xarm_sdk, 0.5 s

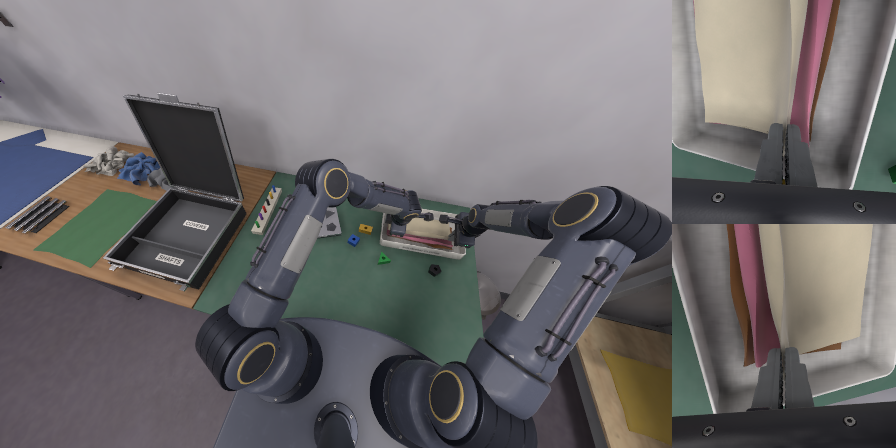R 591 -300 853, 30 2 -95, 95 3 30, 2. L 583 -83 852, 30 1 -96, -95 -3 -30, 2. Base. Head 14 54. Camera 45 16 1576, 56 14 -81, 24 -97 0
right.set_servo_cartesian([590.8, -300.5, 852.5, 162.6, -0.3, 92.0])
right.set_gripper_position(19)
left.set_servo_cartesian([583.1, -83.3, 851.9, -162.8, -0.1, -88.3])
left.set_gripper_position(19)
base.move(0.0, 0.0, 0.0)
head.move(13.9, 54.3)

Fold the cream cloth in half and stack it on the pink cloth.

right.set_servo_cartesian([578.8, -300.9, 840.8, 162.6, -0.3, 92.0])
right.set_gripper_position(7)
left.set_servo_cartesian([570.9, -83.7, 840.0, -162.8, -0.1, -88.3])
left.set_gripper_position(18)
base.move(0.1, 0.0, 0.0)
head.move(14.0, 54.2)
